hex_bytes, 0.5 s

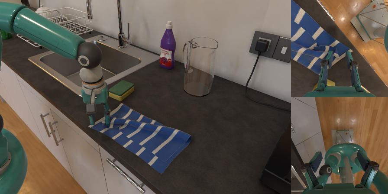R -390 290 191, 0 100 0, -69 0 -73, 96. L -158 480 538, 0 100 0, -100 0 -5, 36. Camera 1444, 0 58 81, 100 1 0

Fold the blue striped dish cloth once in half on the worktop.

7FC8037FF8008008000007C6A168148008008009ED
